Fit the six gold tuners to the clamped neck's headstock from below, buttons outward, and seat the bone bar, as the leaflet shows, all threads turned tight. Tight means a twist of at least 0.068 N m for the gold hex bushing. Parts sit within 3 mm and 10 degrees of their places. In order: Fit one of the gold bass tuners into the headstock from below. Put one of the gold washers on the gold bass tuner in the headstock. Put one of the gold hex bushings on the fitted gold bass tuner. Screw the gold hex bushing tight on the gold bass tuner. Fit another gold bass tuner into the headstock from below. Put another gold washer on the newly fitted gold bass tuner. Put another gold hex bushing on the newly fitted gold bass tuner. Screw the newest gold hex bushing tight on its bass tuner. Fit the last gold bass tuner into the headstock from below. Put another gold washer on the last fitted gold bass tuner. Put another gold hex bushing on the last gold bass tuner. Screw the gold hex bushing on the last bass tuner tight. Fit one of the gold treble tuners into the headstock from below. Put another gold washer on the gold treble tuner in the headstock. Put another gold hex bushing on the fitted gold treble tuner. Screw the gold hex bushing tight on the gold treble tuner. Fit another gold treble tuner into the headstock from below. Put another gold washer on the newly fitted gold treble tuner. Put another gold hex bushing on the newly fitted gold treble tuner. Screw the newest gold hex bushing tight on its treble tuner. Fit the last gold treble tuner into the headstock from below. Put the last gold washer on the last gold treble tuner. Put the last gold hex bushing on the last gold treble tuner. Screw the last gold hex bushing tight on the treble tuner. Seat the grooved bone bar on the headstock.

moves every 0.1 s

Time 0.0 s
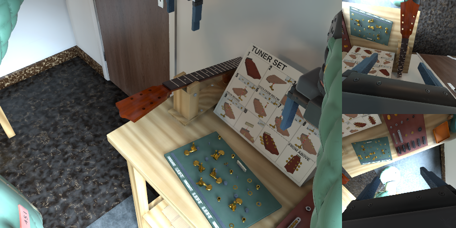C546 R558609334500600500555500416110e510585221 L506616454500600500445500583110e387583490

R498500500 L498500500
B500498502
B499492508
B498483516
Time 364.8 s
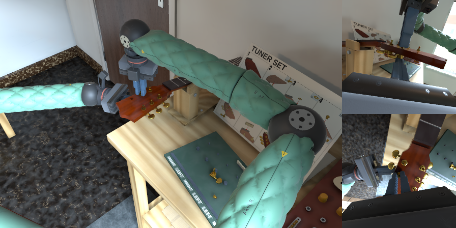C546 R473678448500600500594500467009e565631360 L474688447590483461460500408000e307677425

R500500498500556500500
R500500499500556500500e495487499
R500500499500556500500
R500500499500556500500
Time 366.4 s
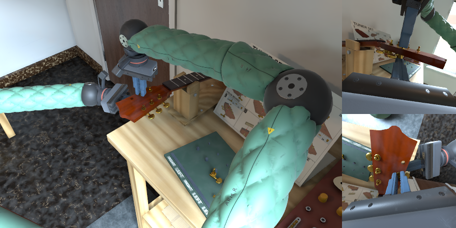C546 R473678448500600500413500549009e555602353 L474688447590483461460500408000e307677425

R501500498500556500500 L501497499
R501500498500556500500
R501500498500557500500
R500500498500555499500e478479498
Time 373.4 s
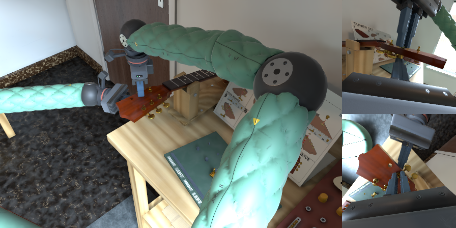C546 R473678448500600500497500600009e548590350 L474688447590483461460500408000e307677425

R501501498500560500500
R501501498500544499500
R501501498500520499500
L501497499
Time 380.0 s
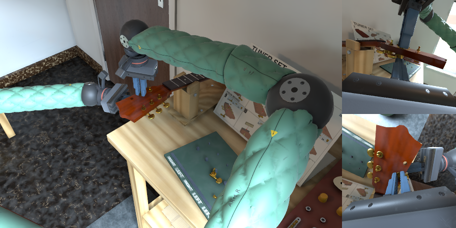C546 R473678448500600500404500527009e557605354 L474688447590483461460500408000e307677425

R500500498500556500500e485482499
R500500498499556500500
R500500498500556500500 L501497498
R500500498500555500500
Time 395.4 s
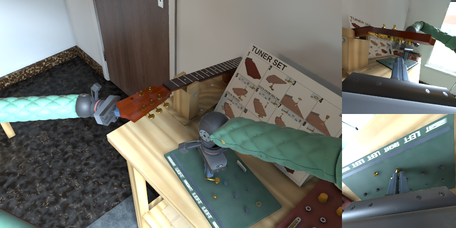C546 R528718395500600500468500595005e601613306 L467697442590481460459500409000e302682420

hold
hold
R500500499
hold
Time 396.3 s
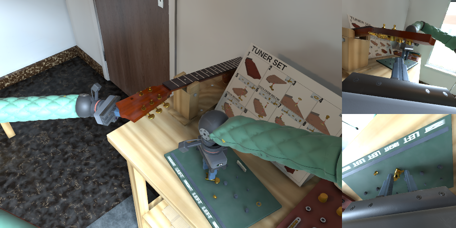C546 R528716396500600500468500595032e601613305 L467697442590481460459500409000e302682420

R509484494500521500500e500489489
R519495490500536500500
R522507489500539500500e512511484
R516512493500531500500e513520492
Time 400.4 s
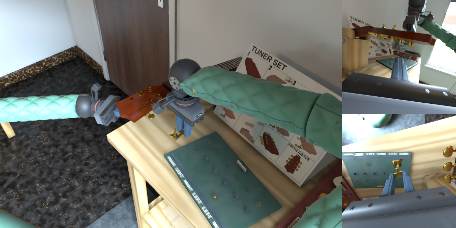C546 R506684414500600499428501570021e590606320 L467697442590481460459500409000e302682420

R454464532501459501500e469498542
R453467534501459501500e465499544
R451470536501459500500e461502547
R448477539500459500500e457508550
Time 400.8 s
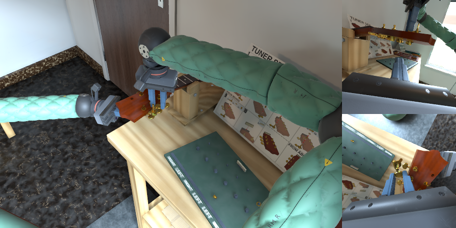C546 R488672426500600500403500526021e576605337 L467697442590481460459500409000e302682420

R448485540501459500500e455513550
R448497542501459501500e454519550
R450509542501458501500e453525550
R456526539501460500500e457533546
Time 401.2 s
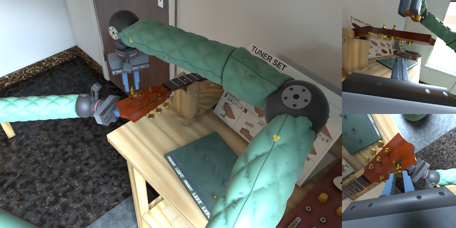C546 R464671446500600499408499461021e558611357 L467697442590481460459500409000e302682420

R462538535501461500500e461538541
R476544524501472500500e474535529
R490540511501485501500e489526516
R501534499e501520507
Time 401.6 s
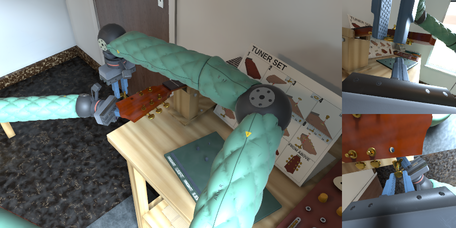C546 R455687455500600499427499432021e547623368 L467697442590481460459500409000e302682420

R508525492e508517502
R512515488e512511497
R514506486
R512500488
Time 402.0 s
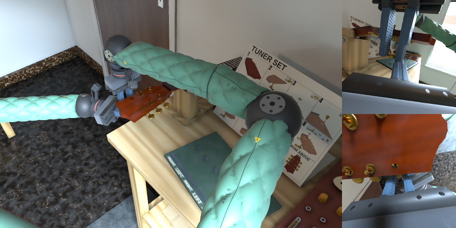C546 R460693451499600500427499432021e553626367 L467697442590481460459500409000e302682420

R509500491
hold
hold
hold
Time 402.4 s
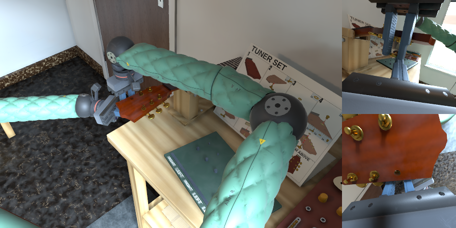C546 R461693450499600500427499432021e555626365 L467697442590481460459500409000e302682420

R501498498 L500497499
R502496498500500499500 L500494499e502496502
R501492498 L500490498e501492502
R501490499501501500500 L500488498e502494502
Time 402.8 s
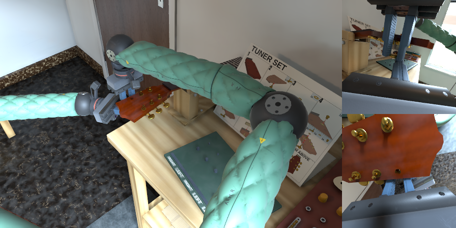C546 R462690449500600500427500432021e555625365 L467694442590481460459500409000e302680420

R502490500501506500500 L501488499
R504491500500512500500 L501488499
R503492500500512500500 L500489499
R503493500500510500500 L500491498
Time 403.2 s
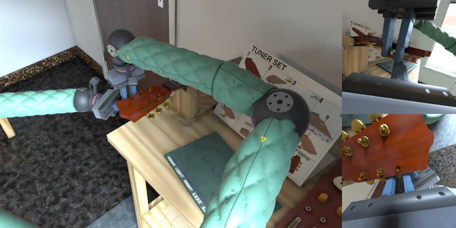C546 R463687450500600500418500443021e555622364 L467689442590481460459500409000e301678420

R502496499 L500495498
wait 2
L501500499
hold
R501499499 L501498499
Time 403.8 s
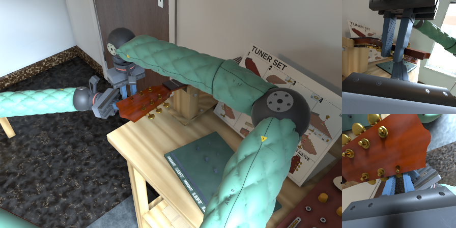C546 R463686450500600500416500445021e555621364 L467688442590481460459500409000e301678420

R501498499 L501496499
R501497499 L500494499
R501497499 L500494498500500500500
hold
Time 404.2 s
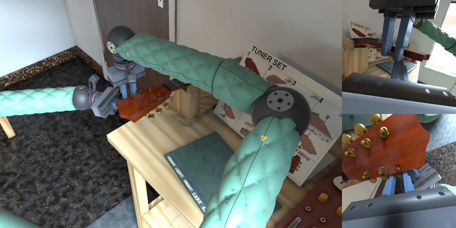C546 R463684450500600500416500445021e555621363 L466688442590482460459500409000e301677420

L501495498
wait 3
L501496498
hold
hold
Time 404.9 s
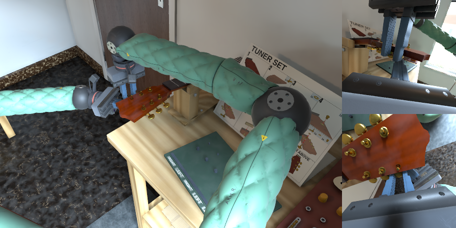C546 R463684450500600500416500445021e555620363 L467688442590483460459500409000e301677420

R500501498500500500510
R500501498500500500504 L501497498
L501498498
hold
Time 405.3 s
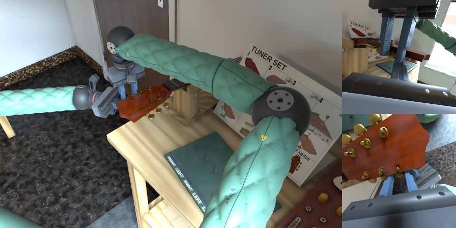C546 R463685450500600500416500445025e555620363 L467688442590483460459500409000e301677420

R501500499
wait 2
R500500498
R500499498 L500497499
R500498498
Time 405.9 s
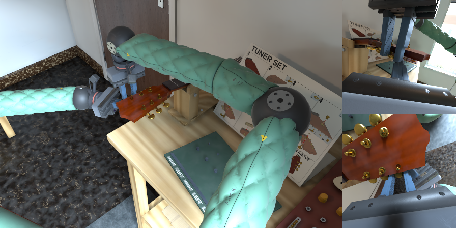C546 R463684450500600500416500445025e555621363 L467688442590483460459500409000e301677420

R500491498
R500481498 L501496498
R507469491500496500500
R519461479500489500500
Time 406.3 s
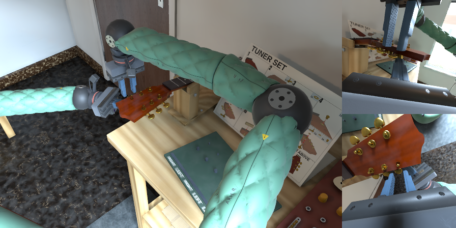C546 R464677449500600500417500444025e555617362 L466688443590483460459500409000e301677420

R533461467500483500500
R543470460500481500500e540494466
R549483457500480500500e545501463
R553494455499479500500e548510461 L501497498
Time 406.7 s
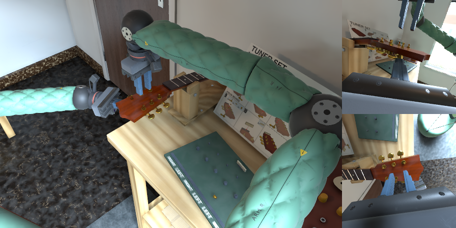C546 R480664434500600501435501424025e572613347 L467688442590483460459500409000e301677420

R555505455499479500500e549516459
R554515456499480500500e547521458
R554520457499480500500e545525457 L500497499
R553525459499479500500e541528457
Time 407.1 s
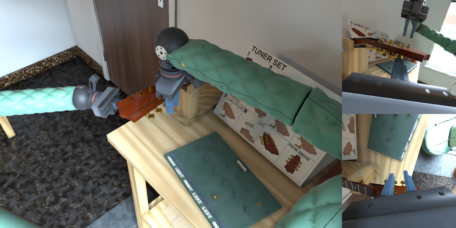C546 R502669417500600501460501409025e592620328 L467688442590483460459500409000e300677420

R552529461499479500500e539529455
R551531462500480500500e535530454
R550533462500480500500e533531452
R549535463500480500500e528531453
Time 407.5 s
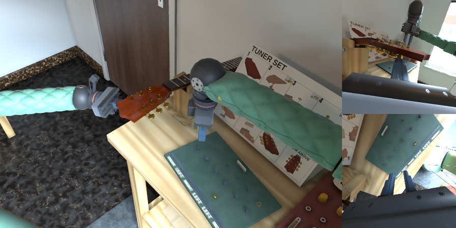C546 R523681401500600501488501401025e608632307 L467688442590483460459500409000e300677420

R549537464499479500500e525530452
R548538465499479500500e522530451
R547540466500480500500e518528451
R547542466500480500500
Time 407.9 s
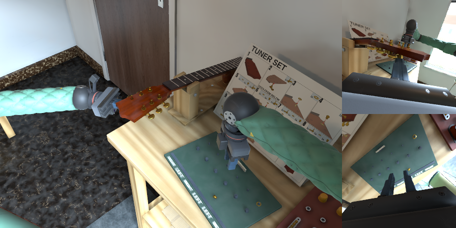C546 R543697387500600500518500402025e617644285 L467688442590483460459500409000e300677420

R545543468500480499500
R544544469500480499500
R535538475500483500500
R526531481500487500500
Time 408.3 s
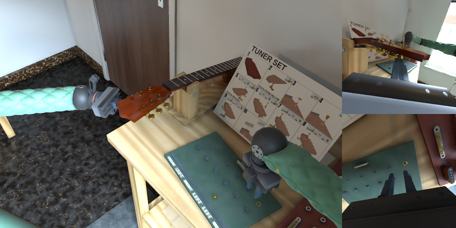C546 R560714375500600500544500410025e622655265 L467688442590483460459500409000e300677420

R515521489500492500500e501507488
R506509495
R501502498500499500500
hold
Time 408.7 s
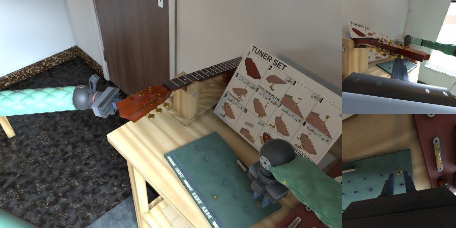C546 R565719372500600500551500414025e622657260 L467688442590483460459500409000e301677420

hold
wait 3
R499502499500500500495
R499504499
R500506499
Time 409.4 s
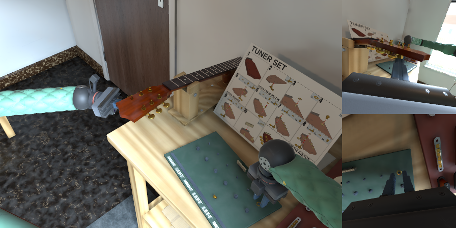C546 R564720372500600500551500414020e622657260 L467688442590483460459500409000e301677420

R500508499
R500508499
R500507499
R500505499
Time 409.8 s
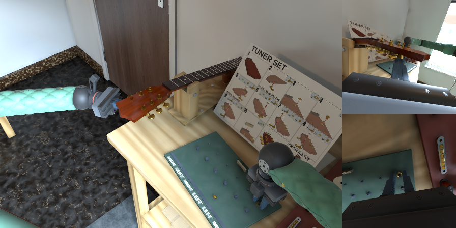C546 R564723372500600500551500414020e622658261 L467688442590483460459500409000e301677420

R500504499
hold
hold
hold
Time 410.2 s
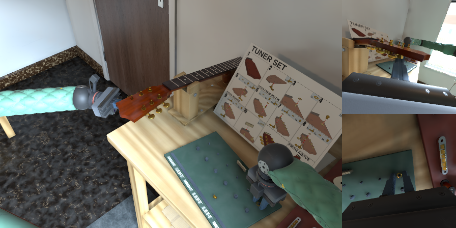C546 R564724372500600500551500414020e622659261 L467688442590483460459500409000e301677420

R499500499
hold
R499500500
hold
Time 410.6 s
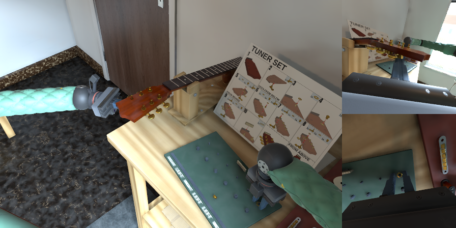C546 R564724373500600500551500414020e622659261 L467688442590483460459500409000e301677420

R499501500
R499501500
hold
R500500500
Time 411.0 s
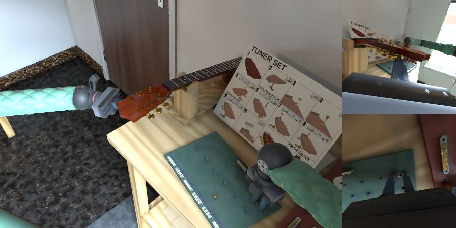C546 R564724373500600500551500414020e622659261 L467688442590483460459500409000e301677420

hold
hold
hold
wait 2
R499499499
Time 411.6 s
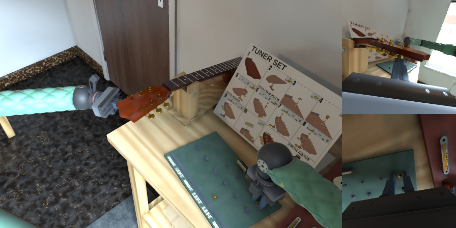C546 R564724373500600500551500414020e622659262 L467688442590483460459500409000e301677420

hold
R500498499
R500499499
R499500500
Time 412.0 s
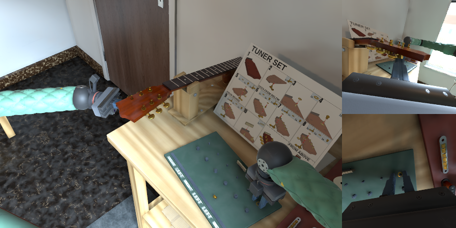C546 R564723373500600500551500414020e622659262 L467688442590483460459500409000e301677420

hold
R500502500
R500503499
R500503499
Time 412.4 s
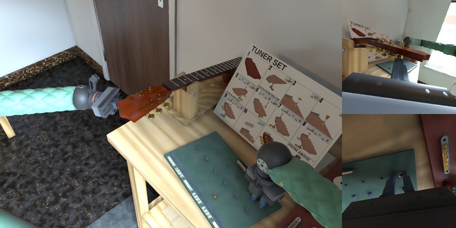C546 R564724374500600500551500414020e622659262 L467688442590483460459500409000e301677420

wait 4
R500503498
hold
hold
R500503497
R501504497
R501504497
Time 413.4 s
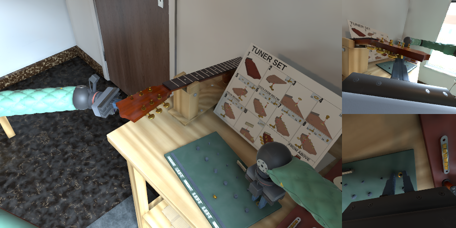C546 R564724373500600500551500414020e622659262 L467688442590483460459500409000e301677420

R501504497
R501505496
hold
R501504497
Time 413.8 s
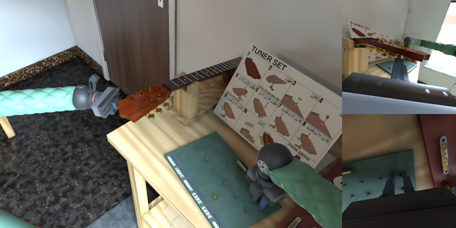C546 R564724373500600500551500414020e622659261 L467688442590483460459500409000e301677420

R501504497
hold
hold
hold
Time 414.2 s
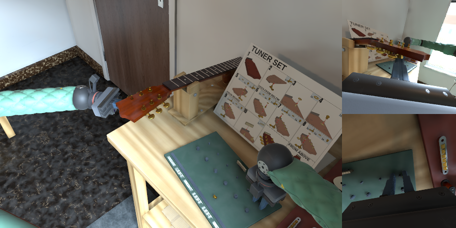C546 R564724373500600500551500414020e622659261 L467688442590483460459500409000e301677420

R500503498500500500500
R500501498
R500498499
R500495499
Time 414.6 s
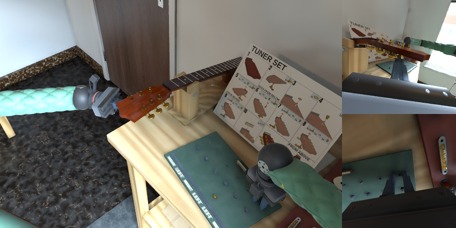C546 R564723373500600500551500414020e622659261 L467688442590483460459500409000e301677420

R500494499
R500495499
R500497499 L500496498
hold
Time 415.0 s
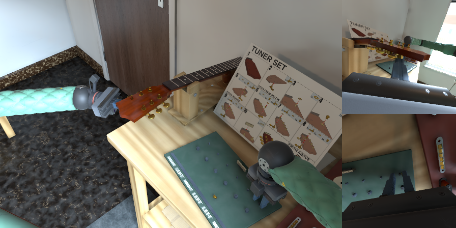C546 R564721373500600500551500414020e622658261 L467688442590483460459500409000e301677420

L500497499
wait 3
R500500498
hold
R501501497
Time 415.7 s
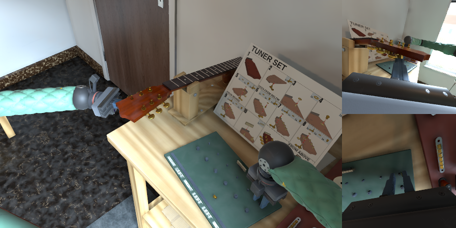C546 R564721372500600500551500414020e622658260 L467688442590483460459500409000e301677420

R501501497
hold
hold
hold
